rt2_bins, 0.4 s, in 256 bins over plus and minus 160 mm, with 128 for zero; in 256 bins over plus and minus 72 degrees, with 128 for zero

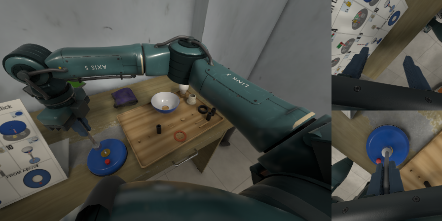R 413 114 182, 1 0 -100, 90 -43 1, 9. L 381 361 300, 1 0 -100, -86 -52 -1, 64. Base. Head -22 45. Camera 105 -30 499, 66 -26 -71, -37 -93 0

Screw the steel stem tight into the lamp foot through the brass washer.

0 127 127 125 128 128 130 254 128 128 128 128 128 128 107 128 128 128 128 128
